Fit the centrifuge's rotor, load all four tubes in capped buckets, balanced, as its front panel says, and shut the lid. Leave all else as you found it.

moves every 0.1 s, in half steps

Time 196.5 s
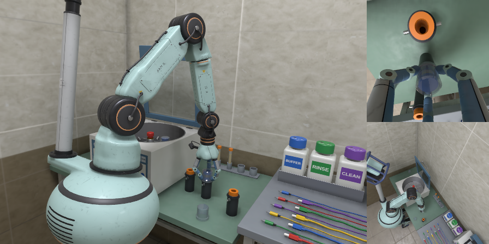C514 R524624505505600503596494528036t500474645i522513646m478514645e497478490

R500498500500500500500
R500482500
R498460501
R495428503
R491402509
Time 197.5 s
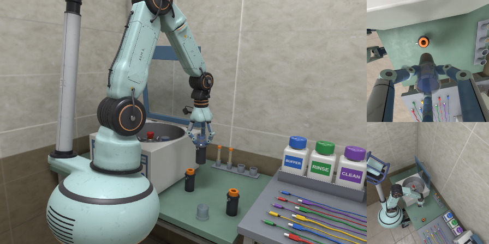C514 R515583513506600504595493529036t500473645i522513646m478513646e465458471

R435406558501496502500
R426416564501496502500
R422426568501496502500
R413436573501496502500
R407448575499496503500
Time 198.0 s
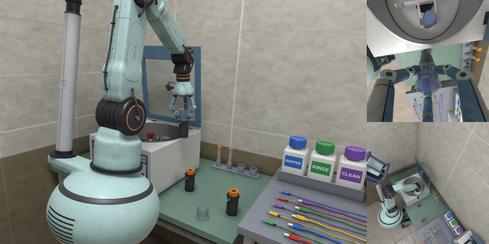C514 R495561530506600504594493532036t500473645i522513646m478513646e454454461

R403460580499496503500
R400474583501496502500
R396488583502496504500
R397500582502496504500
R397516582501496502500
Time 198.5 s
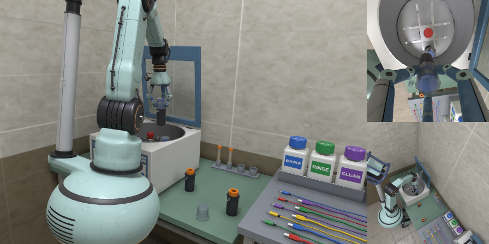C514 R468555551506600503593493536036t500473645i522513646m478513646e456456470

R397530582501496502500
R405546579
R411558574
R423572566
R436580557
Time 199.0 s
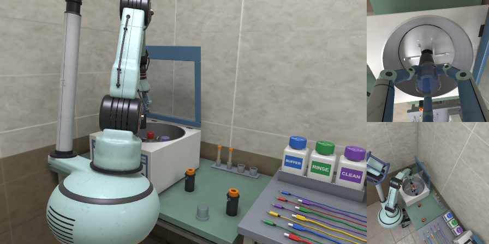C514 R445566569506600503593493537036t500473645i522513646m478513646e451464493

R458572538
R479554521
R495530507
R498512501
hold
